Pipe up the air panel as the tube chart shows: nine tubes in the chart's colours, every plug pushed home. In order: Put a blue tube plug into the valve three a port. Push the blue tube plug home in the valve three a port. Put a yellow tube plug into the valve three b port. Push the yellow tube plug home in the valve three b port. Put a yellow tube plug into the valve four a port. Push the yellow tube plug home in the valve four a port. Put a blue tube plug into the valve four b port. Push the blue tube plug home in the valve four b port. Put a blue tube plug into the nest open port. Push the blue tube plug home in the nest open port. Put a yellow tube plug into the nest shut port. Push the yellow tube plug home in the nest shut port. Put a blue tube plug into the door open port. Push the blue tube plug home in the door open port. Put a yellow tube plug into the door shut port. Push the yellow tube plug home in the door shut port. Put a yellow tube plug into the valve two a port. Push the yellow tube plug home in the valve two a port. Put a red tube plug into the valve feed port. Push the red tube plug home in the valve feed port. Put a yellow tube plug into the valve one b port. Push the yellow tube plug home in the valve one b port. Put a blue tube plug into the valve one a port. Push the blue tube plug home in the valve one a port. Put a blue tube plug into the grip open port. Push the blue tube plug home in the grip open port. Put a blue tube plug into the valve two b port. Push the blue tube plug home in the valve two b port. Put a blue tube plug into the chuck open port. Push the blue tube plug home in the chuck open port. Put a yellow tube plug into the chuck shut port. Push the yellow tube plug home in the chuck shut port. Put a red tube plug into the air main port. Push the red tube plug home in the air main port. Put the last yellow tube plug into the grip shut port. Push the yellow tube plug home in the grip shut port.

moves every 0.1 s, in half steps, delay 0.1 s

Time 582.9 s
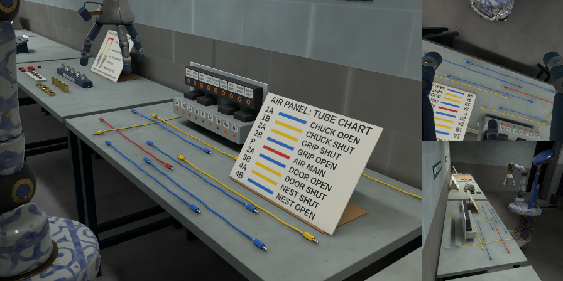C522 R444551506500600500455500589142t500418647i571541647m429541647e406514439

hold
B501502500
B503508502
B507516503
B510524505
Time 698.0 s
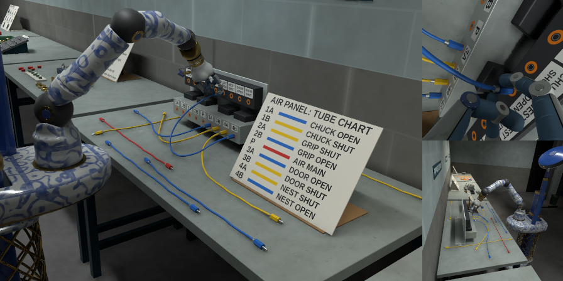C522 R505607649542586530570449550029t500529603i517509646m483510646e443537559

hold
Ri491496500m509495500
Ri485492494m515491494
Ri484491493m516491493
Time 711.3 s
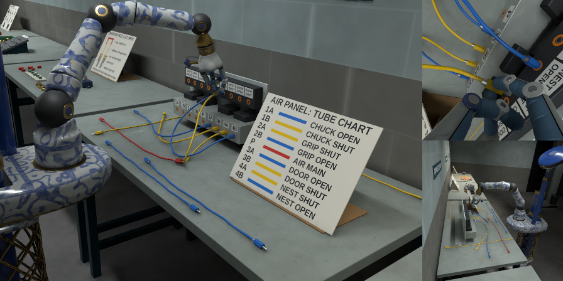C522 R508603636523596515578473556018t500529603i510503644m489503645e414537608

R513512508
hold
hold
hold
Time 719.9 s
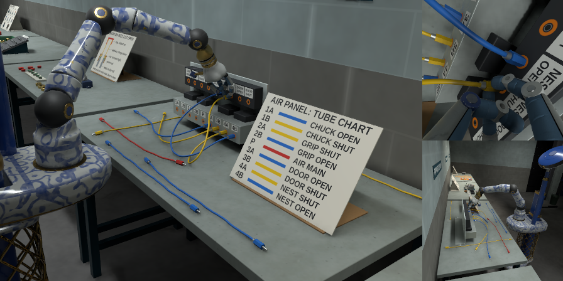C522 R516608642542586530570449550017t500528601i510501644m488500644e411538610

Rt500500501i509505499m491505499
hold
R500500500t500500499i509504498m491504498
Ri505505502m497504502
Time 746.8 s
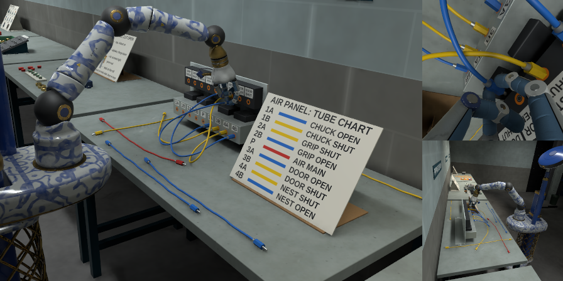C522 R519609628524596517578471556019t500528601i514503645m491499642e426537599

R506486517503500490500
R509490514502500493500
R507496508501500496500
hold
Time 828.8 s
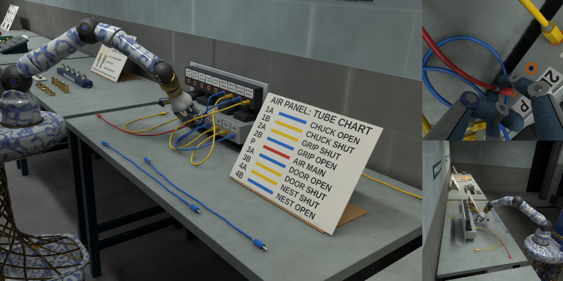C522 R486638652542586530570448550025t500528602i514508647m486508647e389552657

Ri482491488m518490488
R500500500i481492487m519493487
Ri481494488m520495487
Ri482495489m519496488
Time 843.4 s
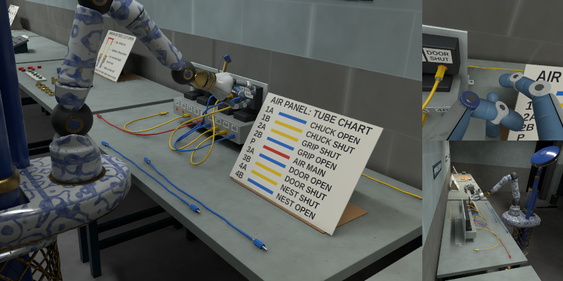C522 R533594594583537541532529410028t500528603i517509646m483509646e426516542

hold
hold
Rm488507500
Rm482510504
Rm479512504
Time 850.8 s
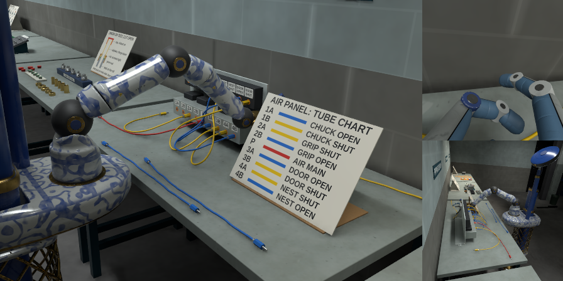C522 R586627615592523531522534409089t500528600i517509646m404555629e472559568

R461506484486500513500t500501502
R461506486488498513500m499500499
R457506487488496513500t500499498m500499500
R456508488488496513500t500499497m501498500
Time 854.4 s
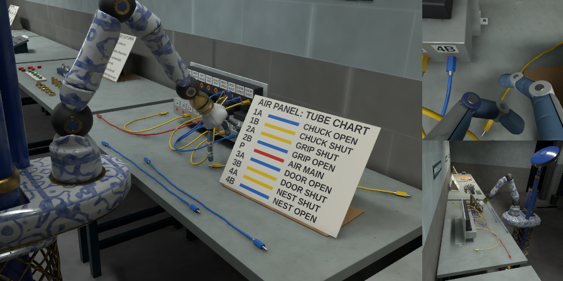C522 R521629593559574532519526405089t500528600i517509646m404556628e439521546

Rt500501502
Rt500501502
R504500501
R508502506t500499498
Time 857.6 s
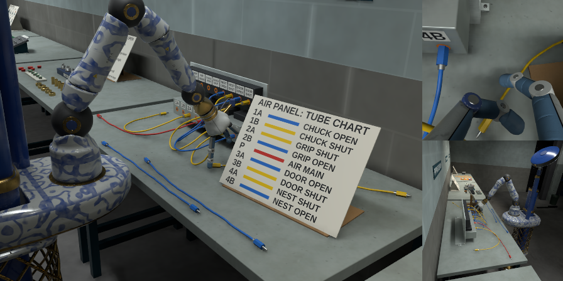C522 R521637592553579531520524405091t500527599i517509646m401556626e445524546

R478504478498498505500
R483502482499500503500
R489502491499500503500t500500501m500500499
hold
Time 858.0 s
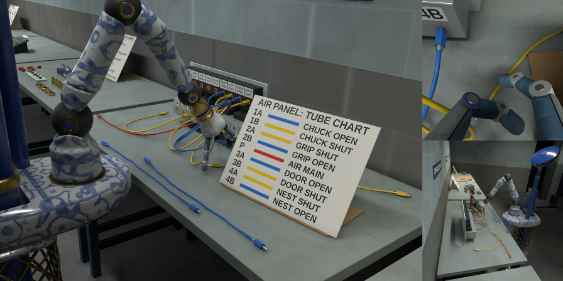C522 R517637587551581530520523405091t500527599i517509646m402556627e443523543

Rt500501501m499501498
Rt500501502m496502496
hold
R499490498
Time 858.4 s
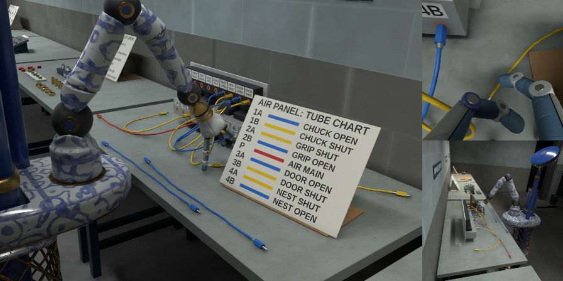C522 R516638587550581530520523405091t500528602i517509646m403556628e443523542

R499478498t500499498m498501497
R492462494499498503500
R482448491496496508500t500499498
R472446486490492520500m497502496
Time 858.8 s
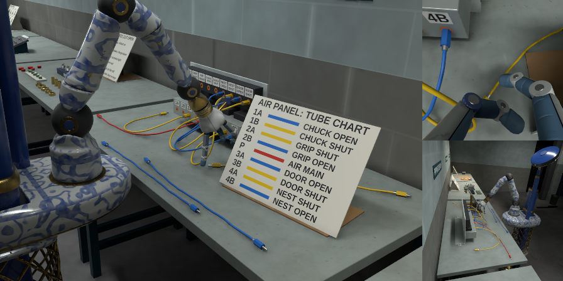C522 R515632586549582530520523405090t500528600i517509646m403555628e439521541

R462452483485484535500e470488474
R457456479482478544500e488494477
R452456477482478546500
R450458479484478546500t500500501m497502496
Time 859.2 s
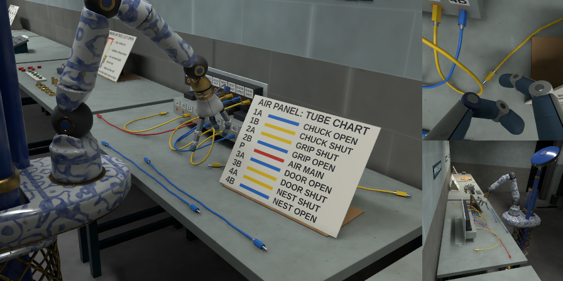C522 R505621582521595523528517405090t500527599i517509646m403556628e431518536

R456462482487480543500t500501501
R469472483490484533500t500501501
R479482488495488521500t500501502
R488492496498494511500t500500501
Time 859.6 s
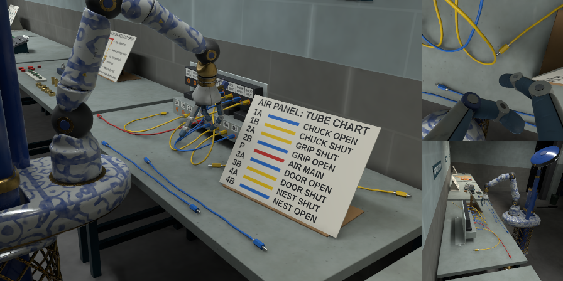C522 R498615578498598517534517407090t500528600i517509646m403556628e433518535

R496496499498498507500t500499498
hold
R500500500
hold
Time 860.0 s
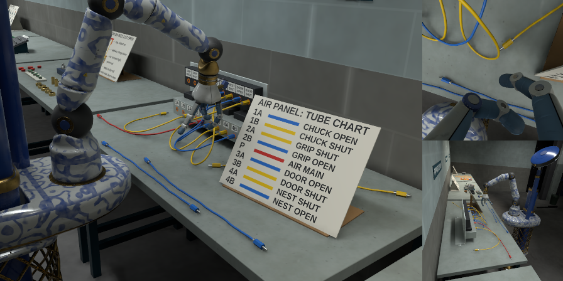C522 R496614578494598516535517408090t500527599i517509646m403556628e434519535

hold
Rm501500500
Rt500500501m508495508
Rm512493511
Rt500501502m511493510
Rm520489513
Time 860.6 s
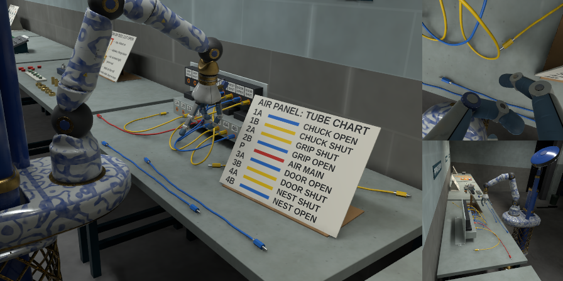C522 R496614578494598516535518408083t500527599i517509646m412551637e434519535

Rt500501502m520488512
Rm521488510
Rt500500501m522488507
Rm522487506
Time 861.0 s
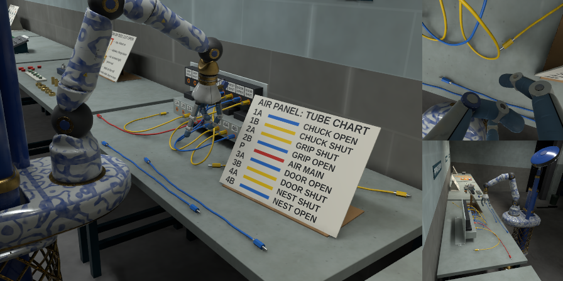C522 R496614578494598516535518408065t500529602i517509646m437536652e434519535

Rm522487503
Rm519489501
hold
R500500500500498500500m510494498
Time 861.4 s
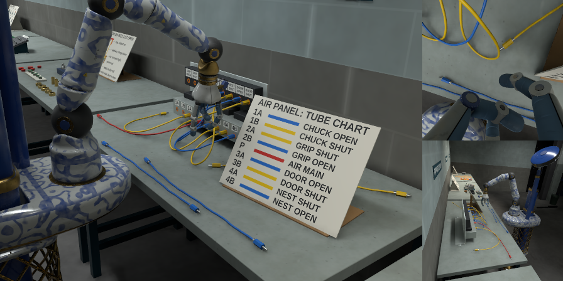C522 R496614578494598516535518408045t500528602i517509646m462522656e434519535

R500498500501488497500m509495498
R498496501502474493500m508495497
R494494502502452489500m508496497
R492492501504432486500m507496497
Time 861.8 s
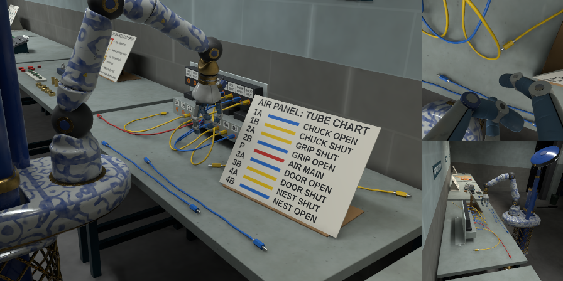C522 R496614578494598516543517412038t500528602i517509646m471516654e434518535

R492490501503420484500m507496496
R492490503502414482500m506496496
R492490503502412480500m505497496
R492488503502412480500
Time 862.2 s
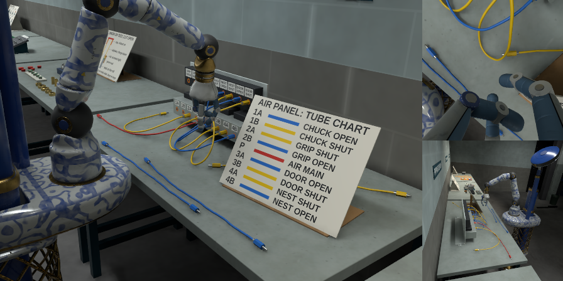C522 R495612578497599516584511448031t500528602i517509646m480511649e431517535

R494488502500414483500m502499499
R494490502499414484500
R494490502498412482500
R494490502500412481500e487498494
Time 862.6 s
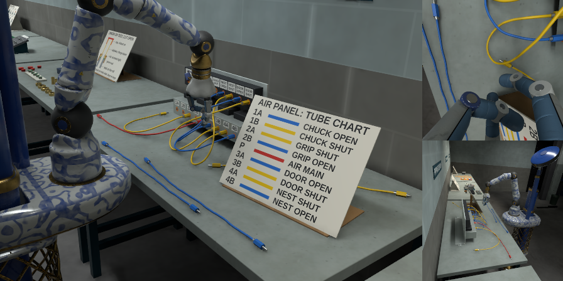C522 R494610579500599516600499508029t500528602i517509646m483509647e427516535

R494490502498412482500
R496490501496412482500
R497488503496412482500
R496488501497414484500
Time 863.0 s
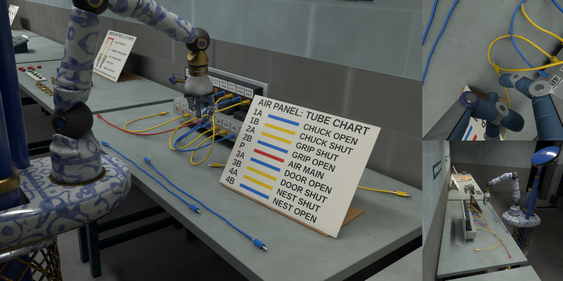C522 R493608579503599515574487566028t500528602i517509646m484509647e424516534

R496488501494414489500
R499488503490412495500
R502488506489412499500
R501490504489414504500
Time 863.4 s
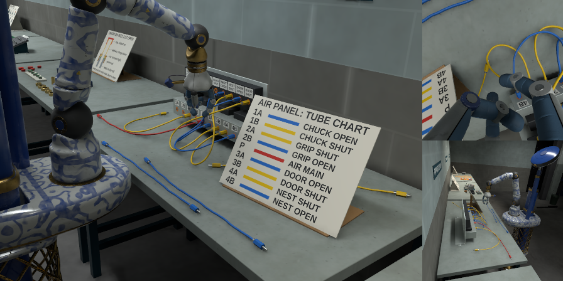C522 R492606579502599513520487597028t500528602i517509646m484509647e424516534

R501488504489414506500e551514482
R504488505492412507500
R508488504495412510500
R508490506496414514500
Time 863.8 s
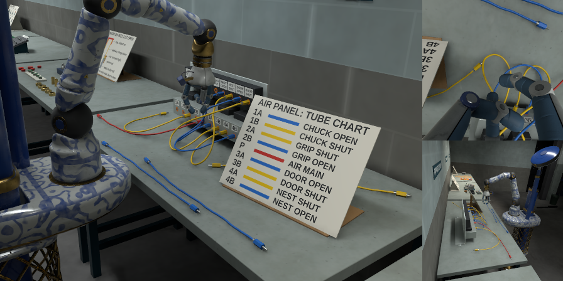C522 R492603580493600504459493591028t500528602i517509646m484509647e434518531

R513492506499414515500
R516494509501414516500
R521496512501416515500
R527498516498418511500
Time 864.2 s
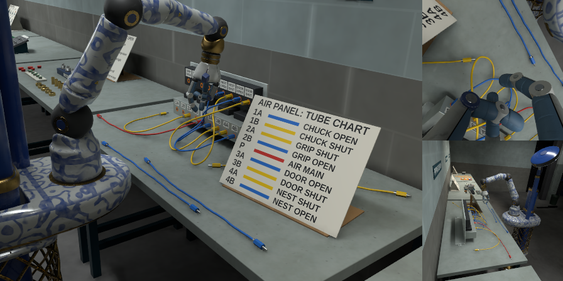C522 R494601581482598495414487550028t500528602i517509646m484509647e447525529

R543502525486424503500
R557506535478434491500
R563512542472442486500
R564518539473448488500
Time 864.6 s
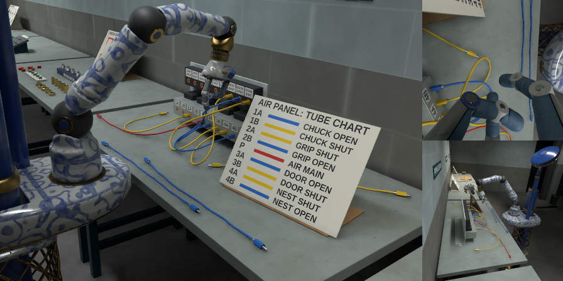C522 R503601585486597478401485499028t500528602i517509646m484509647e461534537

R562530533477456495500
R558542526485466505500
R548556517496480514500
R539568508505492520500
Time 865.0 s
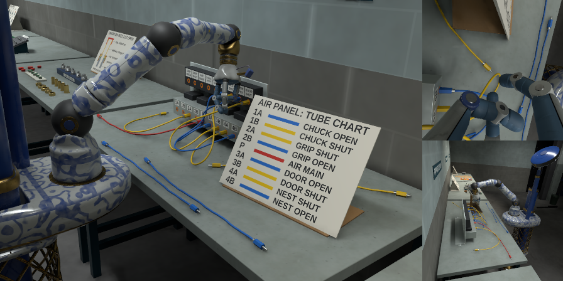C522 R516606592497592461406484470028t500528602i517509646m484509647e470546552

R529574498511500519500e539564503
R521576495513506519500e535560490
R516576490516510516500e533550478
R509576489518512515500
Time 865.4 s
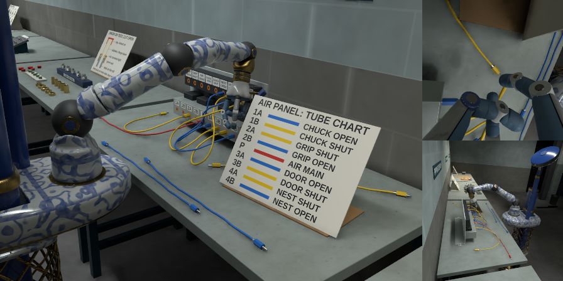C522 R523623593482593467410471467028t500528602i517509646m484509647e479563553

R497572484516514516500
R483566481510514518500
R470552481503512516500
R462538483498508513500
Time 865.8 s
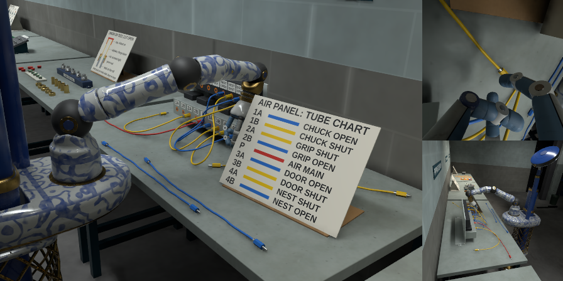C522 R522637590470593477411464472028t500528602i517509646m484509647e483568548

R463526485495504510500
R471518489496504508500
R480512492498504505500
R487506494498502505500
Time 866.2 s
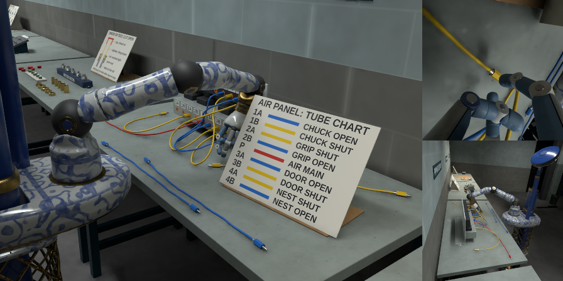C522 R514643587462590477413457477028t500528602i517509646m484509647e484569544

hold
hold
R500500500
hold
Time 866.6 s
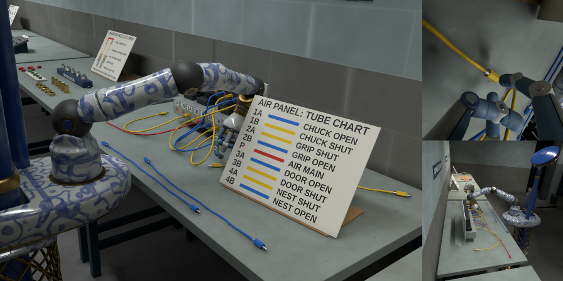C522 R513644586460588476413455478028t500528602i517509646m484509647e484569544

R500502500
R497510497503500497500
R492522496504498494500
R490530495506498492500
R490532495506500492500
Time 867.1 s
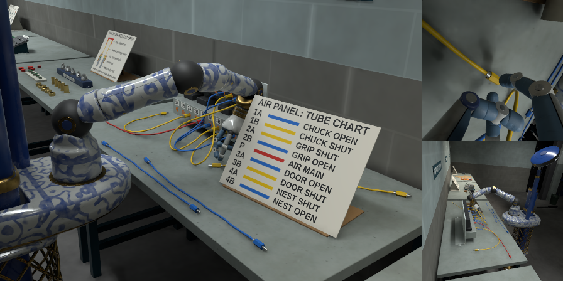C522 R512647586462590477412458477028t500528602i517509646m484509647e484568541

R494526496504500492500
R499516498502500493500
R500508500
Rm499500500
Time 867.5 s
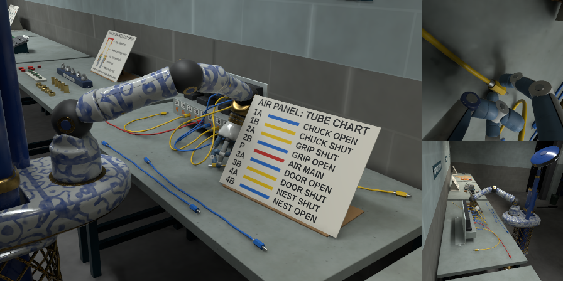C522 R511652585467592479410463476028t500528602i517509646m485510646e484567539

Rm497499500
Rm496499501
Ri491496500m497499501
R500502500i483491492m504496501
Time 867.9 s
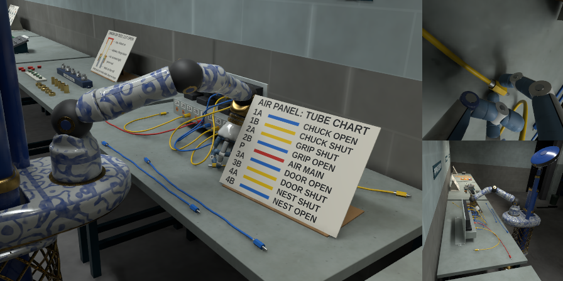C522 R511652585467592480410463476028t500528602i517509646m484510646e484567538

Ri483490490m515490493
Ri482490488m514491493
Ri482492487
Ri480497487m512493494
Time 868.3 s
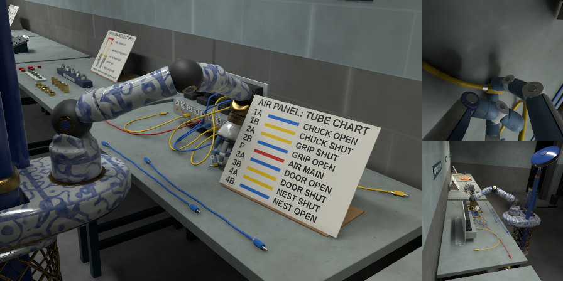C522 R511652585467592480410463476019t500528602i509500642m486508646e484567538

Ri481500488
Rt500500499i482501489
Ri483502490
Rt500500499
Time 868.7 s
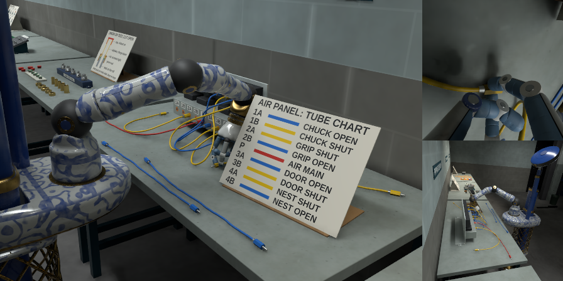C522 R511652585467592480410463476019t500528601i507497641m486507645e484567538

Rm512493494
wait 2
Rt500500501i511506501m495503500
Ri509505499m492505499
Ri509505499m490506499
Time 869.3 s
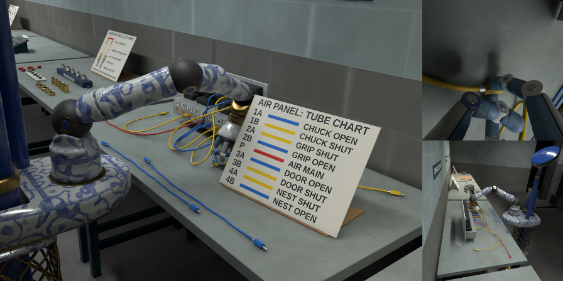C522 R511652585467592480410463476023t500528602i513501641m484509644e484567538

Ri512506501m489505500
Rt500500499i507504503m494502502
Ri502504504m503498502
Ri497502504m509495502
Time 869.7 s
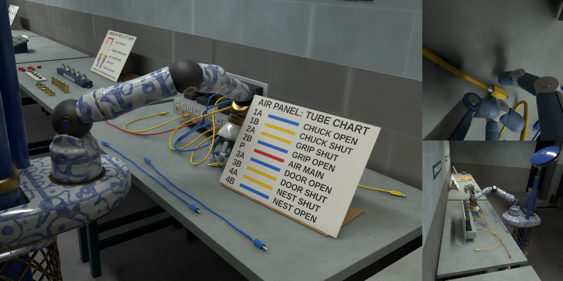C522 R511652585467592479410463476036t500528601i522506643m476513645e484567538

Ri497501502m509496502
Rm509495502
Rt500500501m509494500
Rm508492498
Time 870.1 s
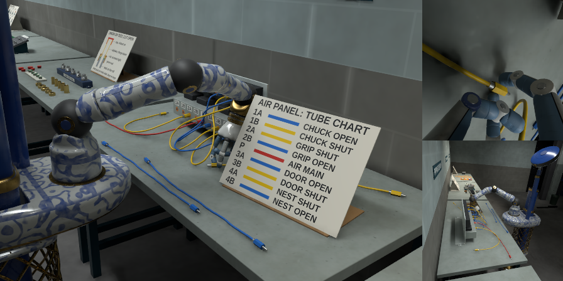C522 R511652586467592480410463476029t500528601i519507645m484511648e484567538

Rt500500501m505491496
Rm499492496
Rm490496498
Rm488499498
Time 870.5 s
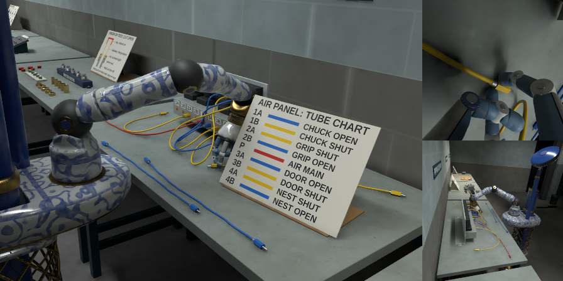C522 R511652585467592479410463476024t500528602i519507645m489503643e484567538

Rm487503500
R500500500503498501500m486510504
R499496498504496501500m490515506
R498496494504496501500t500500499m500515504
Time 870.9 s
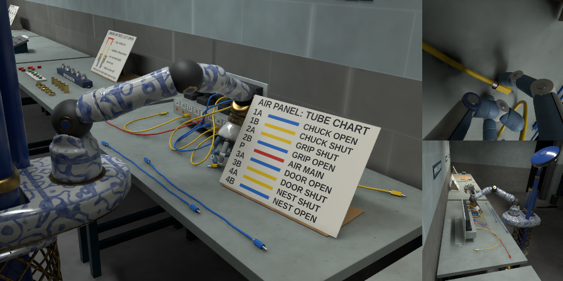C522 R511652585467592480411463474033t500528602i519507645m477508644e484567538

R498498494i499500500m508508503
R501500496t500500501i498501501m509496500
R499500498t500500501i498502501m506491499
hold
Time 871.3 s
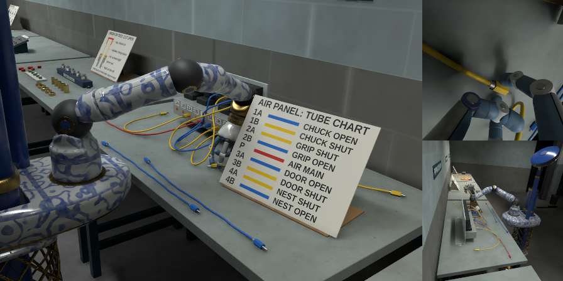C522 R511652584467593481411463473033t500528602i518508646m481516648e484566537

Ri499501501m502495499
Rm501498500
Ri487493497m512492498
Ri483491491m517490491
Ri483491490m518489489
